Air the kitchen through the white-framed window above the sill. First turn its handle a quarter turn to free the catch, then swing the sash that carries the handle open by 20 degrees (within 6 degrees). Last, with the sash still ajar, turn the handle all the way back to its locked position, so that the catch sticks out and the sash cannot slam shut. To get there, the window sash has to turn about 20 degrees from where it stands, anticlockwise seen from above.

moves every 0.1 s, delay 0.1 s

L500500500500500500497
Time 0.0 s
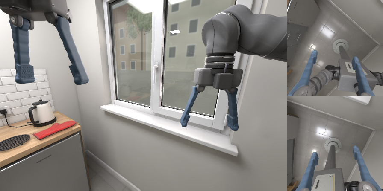C515 R549545321500600500599500487124e612508274 L450509308500600500599500487124e398486258

L500501501500501498500
L499501502500502495493
L498503504501503489500
L497505506501505483497
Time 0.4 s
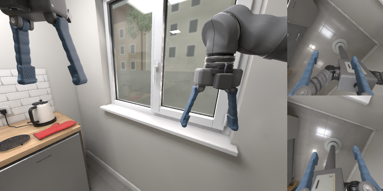C515 R549545321500600500599500487124e612508274 L450509308503600500599498486117e397486258

L497506508502506478500
L496507509504507476496
L496508510505507475500e455542508
L497508510506507475500e461531487
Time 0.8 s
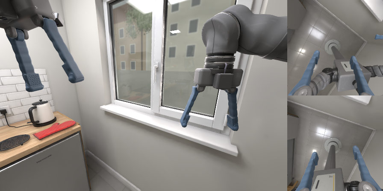C515 R549545321500600500599500487124e612508274 L449511311524597502595477479110e386495263

L498508510507506474497e467522470
L499508511508505474500e471518461
L499508511510504474496e471521462
L499509513511503474500e471526467
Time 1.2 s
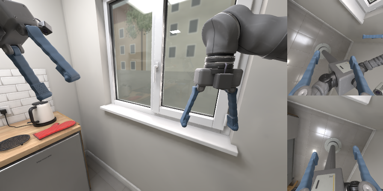C515 R549545321500600500599500487124e612508274 L449514313545589505586458472107e375503257

L499509514512502475497e470532472
L500510514513501475500e470537477
L500510515513500476497e471541481
L501511516514500476500e471545485
